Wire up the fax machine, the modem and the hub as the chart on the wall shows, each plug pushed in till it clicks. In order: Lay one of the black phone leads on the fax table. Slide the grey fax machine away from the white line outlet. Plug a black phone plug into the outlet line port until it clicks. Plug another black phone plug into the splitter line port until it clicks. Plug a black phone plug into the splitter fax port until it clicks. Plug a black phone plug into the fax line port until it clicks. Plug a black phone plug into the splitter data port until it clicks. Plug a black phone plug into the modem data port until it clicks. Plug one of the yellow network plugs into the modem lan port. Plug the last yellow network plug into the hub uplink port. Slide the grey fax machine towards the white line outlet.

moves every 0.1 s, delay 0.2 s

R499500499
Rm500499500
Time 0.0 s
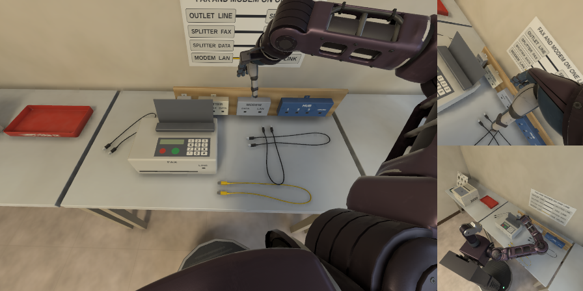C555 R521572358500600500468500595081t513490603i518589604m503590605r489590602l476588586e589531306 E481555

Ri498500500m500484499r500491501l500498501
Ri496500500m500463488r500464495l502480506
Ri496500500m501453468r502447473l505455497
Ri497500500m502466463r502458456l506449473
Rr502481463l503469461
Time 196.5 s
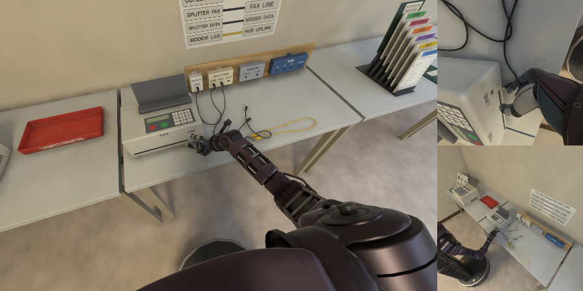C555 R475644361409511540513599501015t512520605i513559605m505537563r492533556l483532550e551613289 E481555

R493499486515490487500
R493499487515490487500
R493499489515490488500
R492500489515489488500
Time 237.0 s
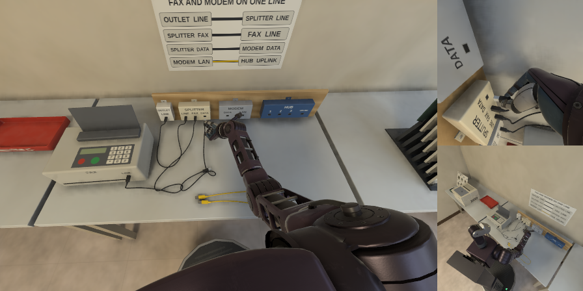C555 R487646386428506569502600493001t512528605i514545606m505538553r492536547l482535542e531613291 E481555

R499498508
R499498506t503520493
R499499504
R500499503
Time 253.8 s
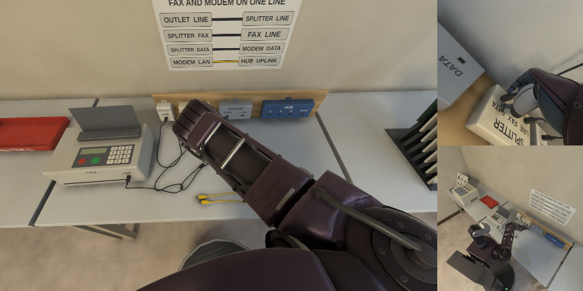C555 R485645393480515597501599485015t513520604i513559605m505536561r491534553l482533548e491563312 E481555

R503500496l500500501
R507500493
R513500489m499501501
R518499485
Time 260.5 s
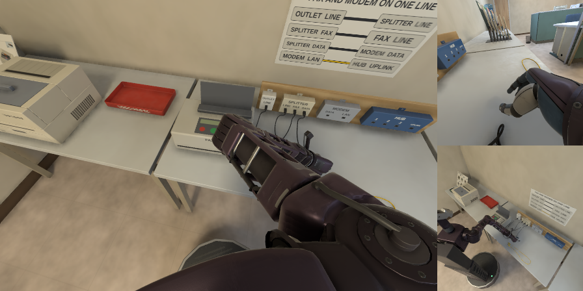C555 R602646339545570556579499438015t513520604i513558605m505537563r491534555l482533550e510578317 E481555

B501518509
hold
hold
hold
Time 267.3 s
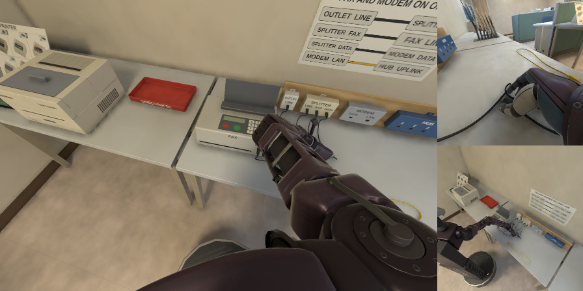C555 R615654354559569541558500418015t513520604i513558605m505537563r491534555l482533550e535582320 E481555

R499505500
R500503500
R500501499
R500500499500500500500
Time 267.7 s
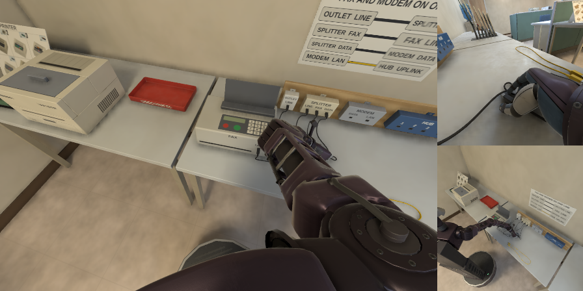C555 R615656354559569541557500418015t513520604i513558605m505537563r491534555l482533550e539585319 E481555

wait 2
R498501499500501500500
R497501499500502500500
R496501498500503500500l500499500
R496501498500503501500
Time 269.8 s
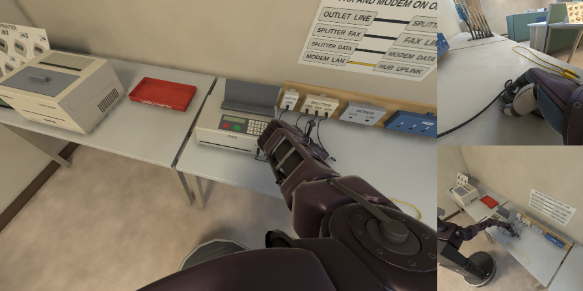C555 R613657354561570538554500416015t513520604i513559606m505537562r491534555l483533550e539585319 E481555

Rt500504500i500494499
hold
Rt500504500i500494500
Rt500504500i500494500
Ri500499499
Rt499503500
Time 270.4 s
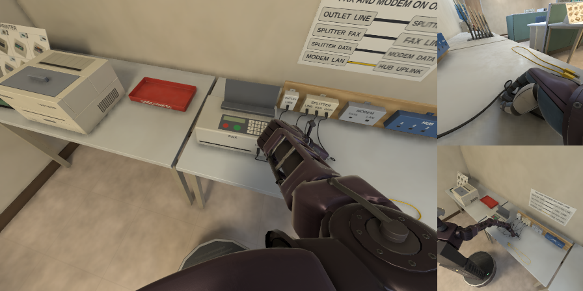C555 R613657354561570538554500416011t513524604i513557606m505537562r491534555l483533550e538585319 E481555

Rt499503500
Rt500504500i499500500
Rt500504500i499501500
Rt500504500
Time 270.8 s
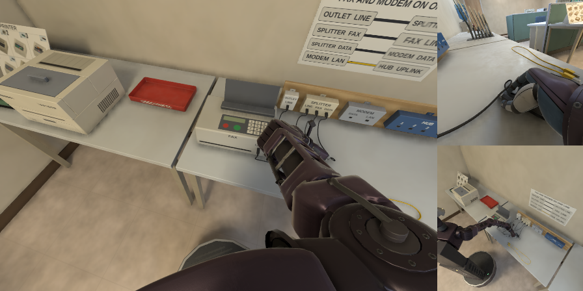C555 R613657354561570538553500416007t512528604i514558605m505537563r491534555l483533550e538585319 E481555

Rt500504500
Rt500504500
Rt500504500i499501500
Rt500504500
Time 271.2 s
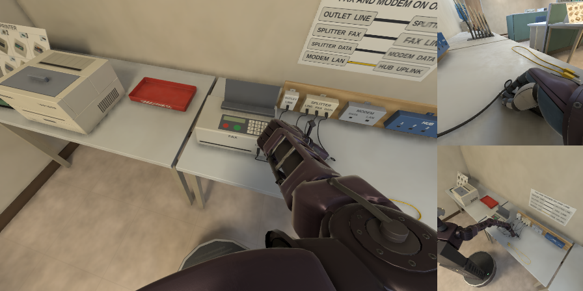C555 R613657354561570538554500416003t513532604i514559605m505537563r491534555l483533550e538585319 E481555

Rt500504500
Rt500505500
Rt500504499i499497500
Rt501510496i500490498m500500498r500500498l500500498
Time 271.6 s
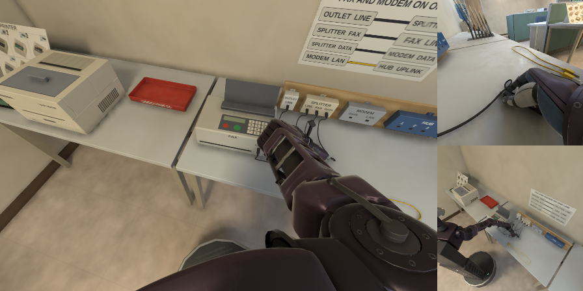C555 R613657354560570538554500416000t513536605i514559605m505537563r491534555l483533550e538585319 E481555

Rt502518493i502482495m500500497
Rt502519492i502480494r500500497l500500498
Rm500500497l500500498
Rr500500498
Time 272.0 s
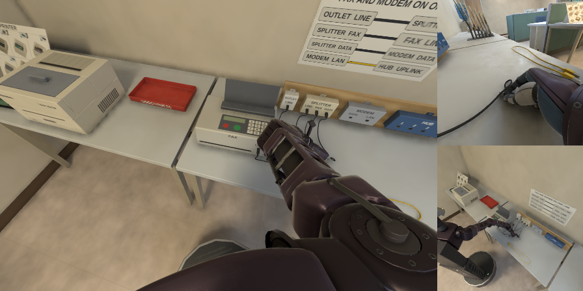C555 R613657354561570538554500416000t513540604i514558605m505537561r491534554l483533549e538585319 E481555

Rm500500497r500500498l500500498
Rr500500498
hold
Rm500500497r500500498l500501498
hold
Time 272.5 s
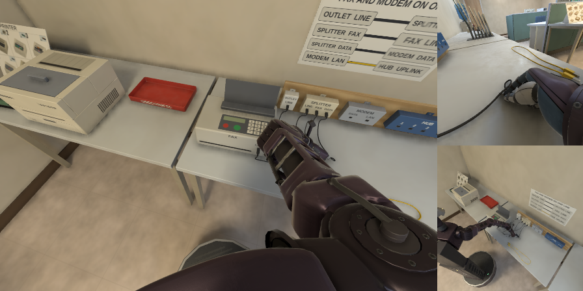C555 R613657354561570538553500415000t512541604i514558605m505537557r492534550l482533546e538585319 E481555

hold
R497500497m500500498r500501498l500501498
R495499492
R492496486500499500500
R490492480500498500500
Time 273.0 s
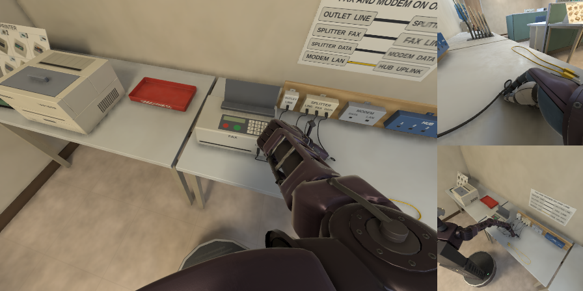C555 R613657354561570538553500415000t512541604i514558605m505537554r492534549l482534544e538585319 E481555

R491487476500493500500t502515494i501484495m500501499r500501499
R494482475500489500500t502510496i501489497
R500478482500484500500t502508497i501491498
R505476491500482500500r500501500
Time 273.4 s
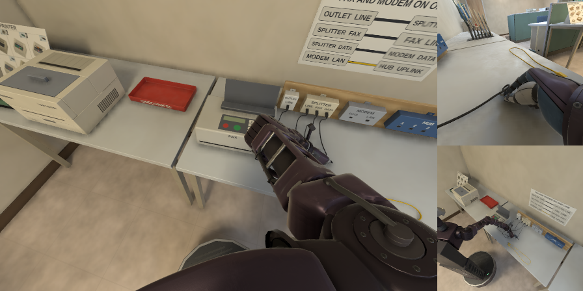C555 R610655347559570541557500418000t512540604i513557605m505538553r492535547l482535543e528582320 E481555

R506476498500485499500m500499500l500500501
R505478500500490499500
R502482501
R501487500500498500500
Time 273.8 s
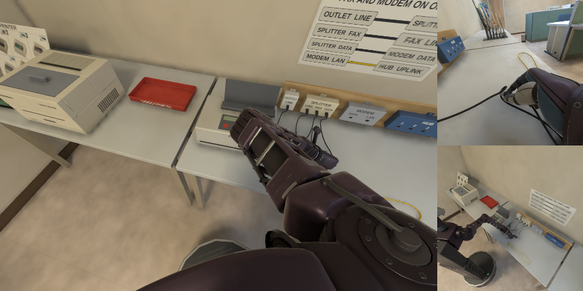C555 R611647343549570552573500431000t512539605i513557605m505538553r492536547l482535543e520577321 E481555

R500492499
hold
hold
hold
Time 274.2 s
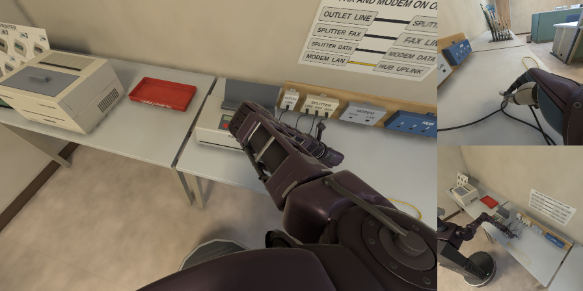C555 R611641344547570554576500435000t512539605i513557605m505538553r492536547l481535543e519573322 E481555

hold
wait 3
R500496499502500502500
R501493498504500504500
R505487495507500506500
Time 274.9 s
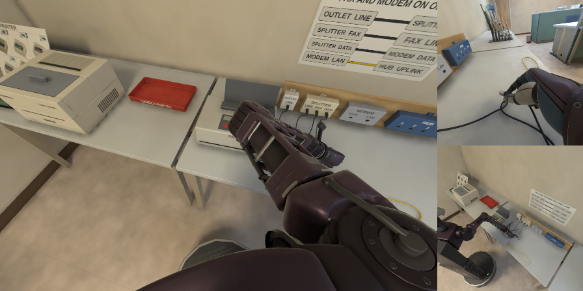C555 R611641344547570554576500434000t512539605i513557605m505538553r492536547l481535543e519573322 E481555

R508482491510500509500
R512479488513500512500
R513478486515501514500
R514480486515501515500
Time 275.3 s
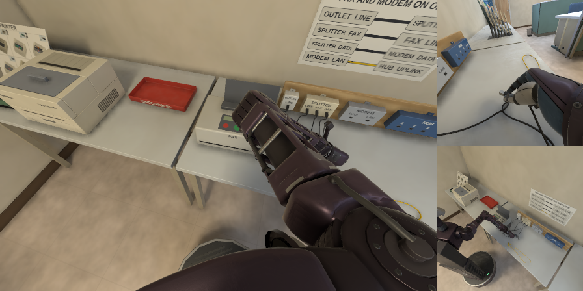C555 R613637342542568560575510435000t512539605i513557605m505538553r492536547l481535543e523567325 E481555

R513481486516501515500
R513482486516501515500t500510497i501490498
R512483487516501515500t501512496i502488497
R512484487516500515500t502514494i502487496
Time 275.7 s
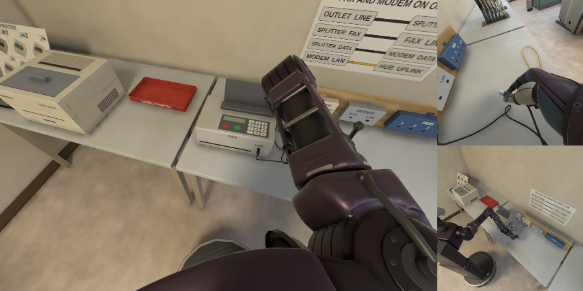C555 R617630338531562572570536439000t512539605i513557605m505538553r492536547l481535543e538550329 E481555

R512485488516500515500t502513495i501489497
R512485487516500515500t502514494i501487496l500500499e558470477
R511486488516501515500t502516494i502485496e556472472
R511486488516501515500t502518493i502484495e551477470
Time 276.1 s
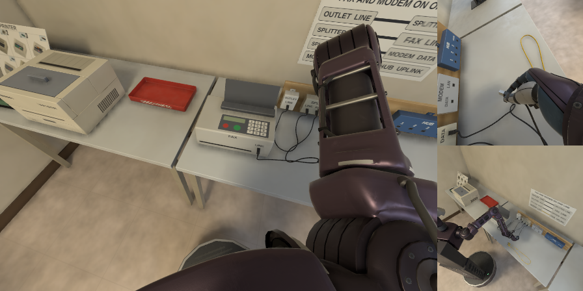C555 R621624335522552582561558447000t512539605i513557605m505538553r492536547l481535543e558536326 E481555

R512486488516500515500t503519492i503482494e546483469
R512485488516500515500e540488470
R512486488516500515500
R512486488516501515500
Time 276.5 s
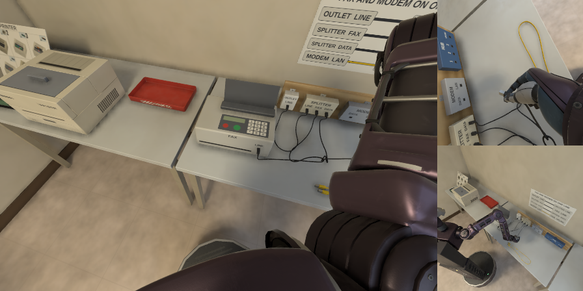C555 R626618330513535593545581463000t511539605i512557605m505538553r492536547l481535542e577527315 E481555

R512485488516501515500
R512485487516501515500t503516493i501484495
R512485487516500515500t504518493i502483495e524504475
R511487489514500513500t504516493i502485495e523502473
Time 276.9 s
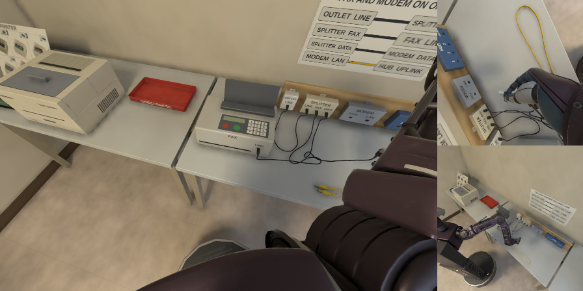C555 R630612326509518598527594481000t511540604i514557605m505538553r492536547l481535542e589525305 E481555

R508489491511500510500t504515494i502486496e520500474
R504493495508501507500t504516493i501485495e514500481
R502496497506501504500t504514494i501486496e510503487
R500498500503500502500t503509497i500492498e506502492
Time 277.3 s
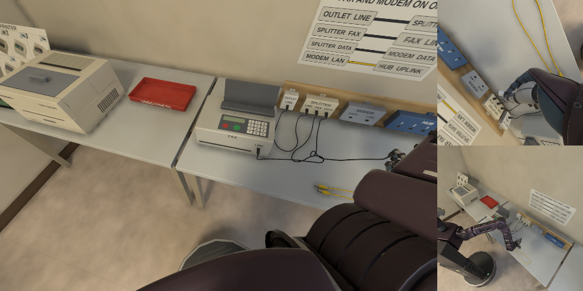C555 R634607322508501600510599498000t511540604i514557605m505538553r492536547l481535542e597525296 E481555

Re503502496
Rl501500501
hold
hold
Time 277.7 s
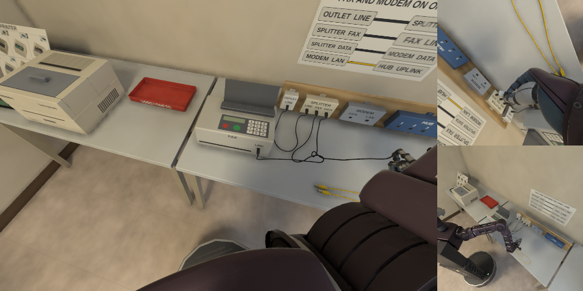C555 R635606321508496600506600503000t511539605i513557605m505538553r492536547l481535542e599525292 E481555

hold
hold
hold
hold
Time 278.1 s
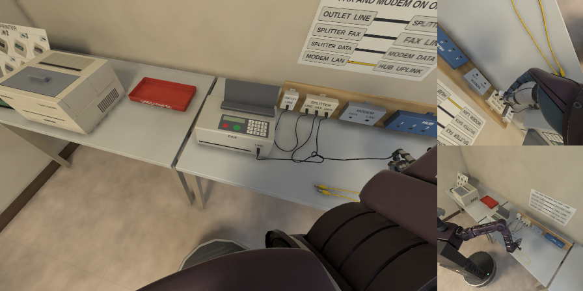C555 R635606321508496600506600503000t511539605i513557605m505538553r492536547l482535543e599525292 E481555

hold
B497496504
B493488512
R500500500 B488479521
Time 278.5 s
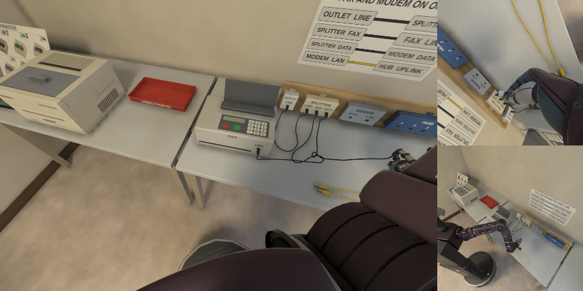C555 R635606321508496600506600503000t511539605i513557605m505538553r492536547l482535543e599525292 E481555

B484470530
B479462538
B475455544
B472450550
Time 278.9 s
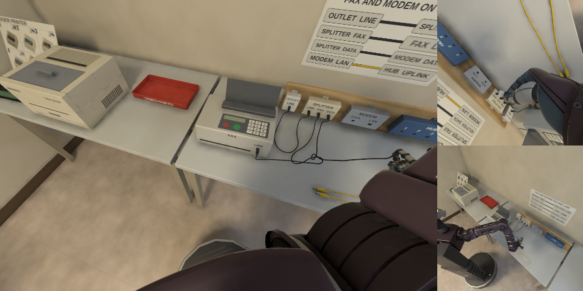C555 R636605322508496600506600503000t512539605i512557605m505538553r492536547l482535543e600525292 E481555

B471445555
B469441558
B468438561
B467438561
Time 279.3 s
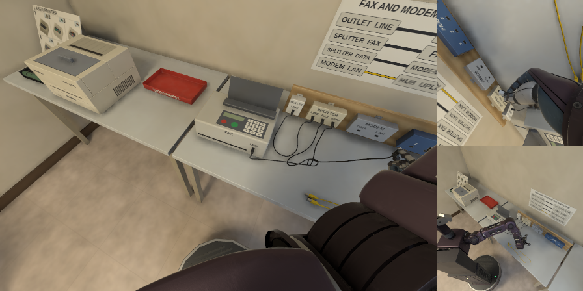C555 R636606322508496600506600503000t512539605i512557605m505538553r492536547l482535543e599525293 E481555

B468439560
B469442557
B471445555
R498500501 B473450550
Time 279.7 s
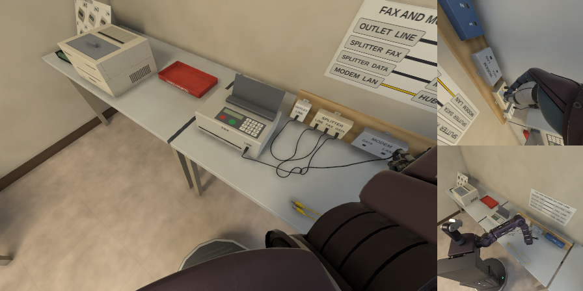C555 R635606322508496600506600503000t512539605i512557605m505538553r492536547l482535543e599525293 E481555

B476455544
B479462537
B484471529
B488480521
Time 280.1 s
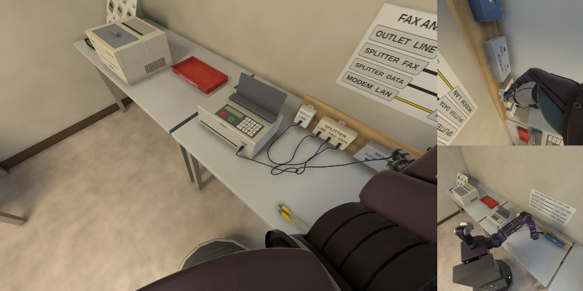C555 R635606322508496600506600503000t512539605i512557605m505538553r492536547l482535543e599525292 E481555

B494489512
hold
hold
hold
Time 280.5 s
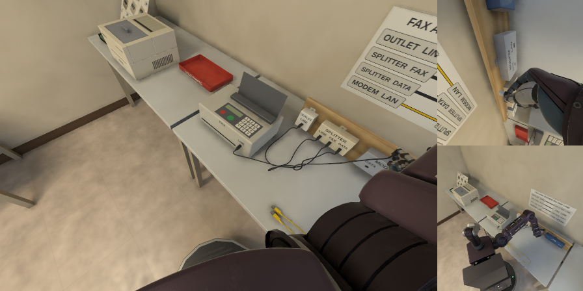C555 R634606322508496600506600503000t512539605i512557605m505538553r492536547l482535543e598525292 E481555

hold
hold
hold
hold
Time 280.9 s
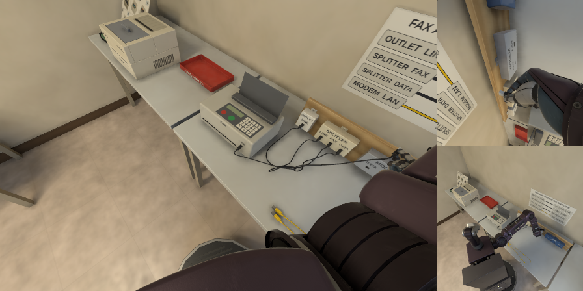C555 R635606322508496600506600503000t512539605i512557605m505538553r492536547l482535543e599525292 E481555

hold
hold
hold
hold
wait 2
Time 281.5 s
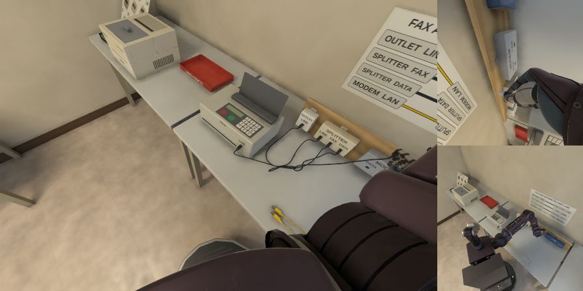C555 R635606322508496600506600503000t512539605i512557605m505538553r492536547l482535543e599525292 E481555

hold
hold
hold
hold
R498504499
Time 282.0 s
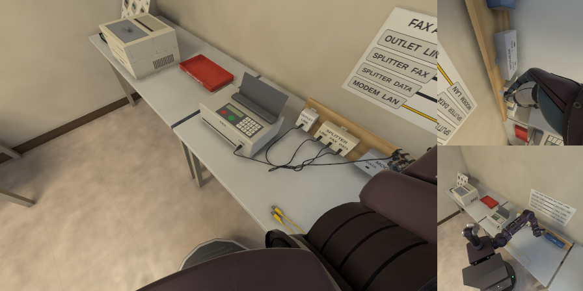C555 R635606322508496600506600503000t512539605i512557605m505538553r492536547l482535543e599525292 E481555

R497511499
R496521498
R496529498
R495538496
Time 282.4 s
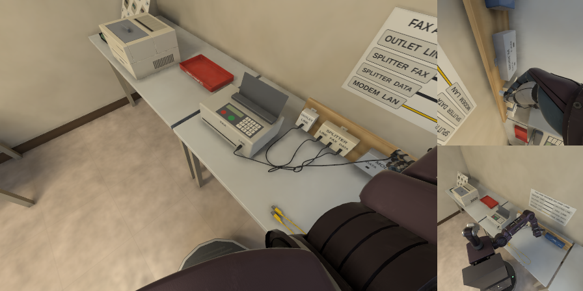C555 R635607321508496600506600503000t512539605i512557605m505538553r492536547l482535543e600526292 E481555

R494544496
R494548496t502512496i501490498
R495548498t503514495i502488497
R497543499t503515494i502486496
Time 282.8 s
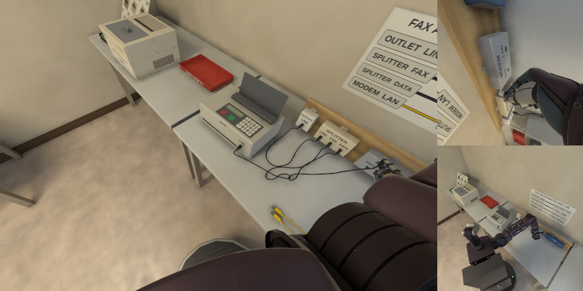C555 R633621320508496600506600504000t512539605i512557605m505538553r492536547l482535543e605536287 E481555

R499535501t503517493i503484495
R501526502t503518492i503482494
R502519503t503519492i503481494
R503511503
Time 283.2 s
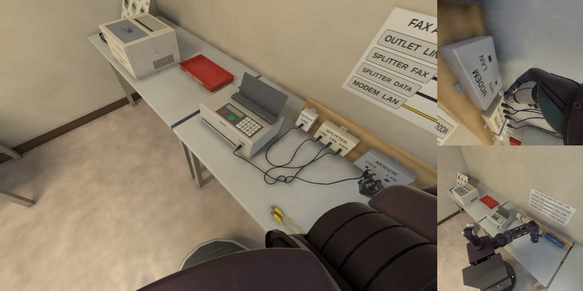C555 R632637320508496600506600504000t512540605i513557605m505538553r492536547l482535543e609551278 E481555

R502506503t502513495i501487497l500500499
R501502503t502509497i500492498
R500501502
Rt502509497i501491498l500500501
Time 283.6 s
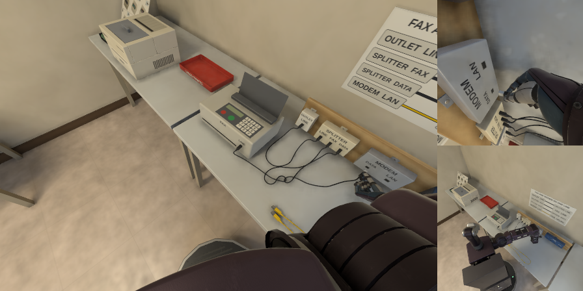C555 R634643321508496600506600504000t512540605i514557606m505538553r492536547l482535543e610556274 E481555

Ri501491498
hold
hold
hold
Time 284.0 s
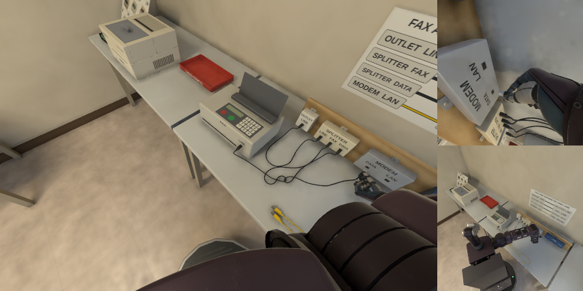C555 R634643322508496600506600503000t512539605i513557606m505538553r492536547l482535543e610557274 E481555

R502499502499499500500
R504498504499498500500
R506498506498498499500
R506498507498498499500
R505498506
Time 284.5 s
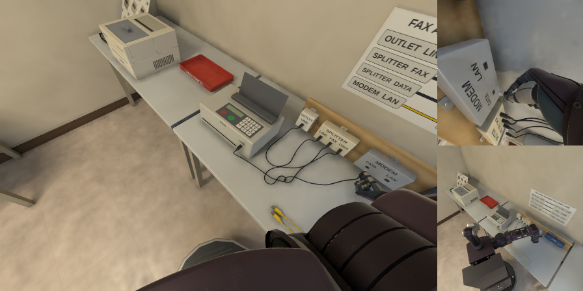C555 R635643322507497600506600503000t512539605i513557606m505538553r492536547l481535543e610557274 E481555

R504499505
R502499503
R502499503
hold
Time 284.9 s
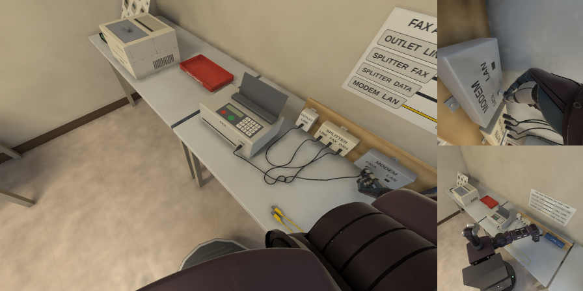C555 R637643325505499600507600501000t512539605i513557606m505538553r492536547l482535543e610557274 E481555

R502499503t502510496i501490497
Rt503512495i502488497
Rt503514494i502487496
Rt502516494i502485496
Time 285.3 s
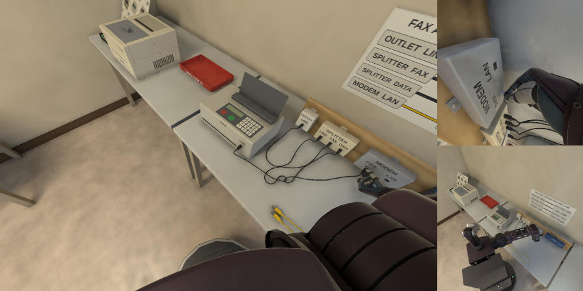C555 R638643325505499600507600501000t512539605i512557605m505538553r492536547l482535543e610557274 E481555

Rt503517493i503483495
Rt503519492i503482495l500500499
hold
hold
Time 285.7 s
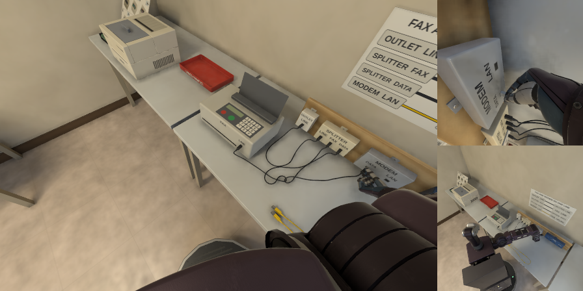C555 R638643325505499600507600501000t511540604i512557605m505538553r492536547l482535543e610557274 E481555

R501499502i503481494
hold
hold
R501499502
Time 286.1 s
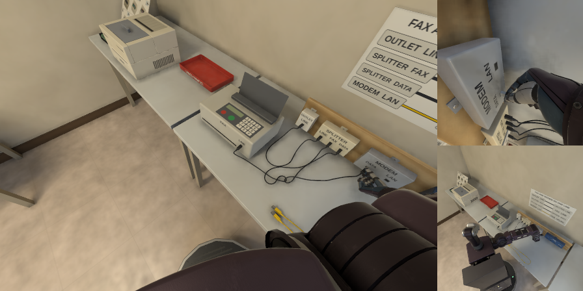C555 R638643325505499600507600501000t511540604i512557605m505538553r492536547l481535542e610557274 E481555

hold
hold
hold
R497499500
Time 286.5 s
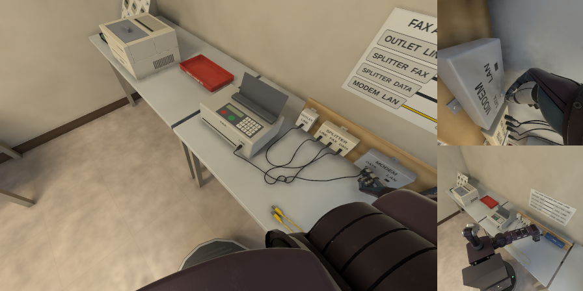C555 R639643326505499600507600501000t511540604i512557605m505538553r492536547l481535542e610557274 E481555

R495499497
R492499495
R491499493t503513495i502487497
R492499495t502509497i501491498
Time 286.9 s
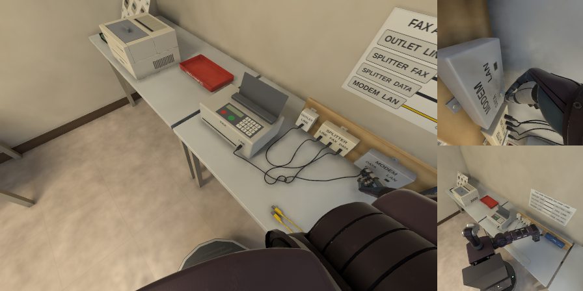C555 R638643325505499600507600501000t512540604i512557605m505538553r492536547l481535542e610557274 E481555

R495499497
R497499499l501500501
hold
hold
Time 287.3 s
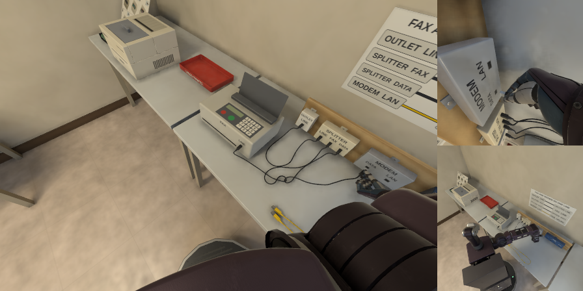C555 R636643323505499600507600501000t512539605i512557606m505538553r492536547l481535542e610556275 E481555

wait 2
R501499501500499499500
R502499503499499499500
R503499504499499499500
R504499504499499499500
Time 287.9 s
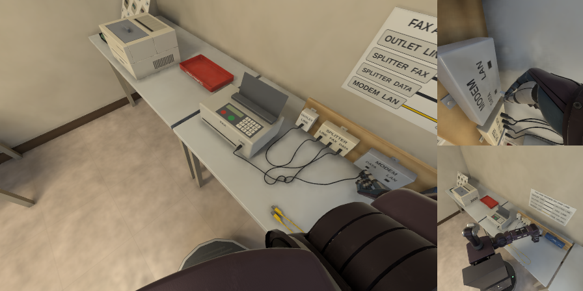C555 R636642323504499600507600501000t512539605i512557606m505538553r492536547l482535543e610556275 E481555

R504499504499499499500
R503499504
R502499503
R502499502
